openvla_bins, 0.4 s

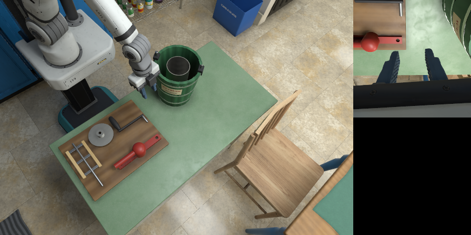R -108 -102 917, 7 51 86, 68 -65 33, 40. Base. Camera 1054, 7 -42 -91

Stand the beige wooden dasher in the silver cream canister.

82 188 123 133 125 138 93 128 128 128
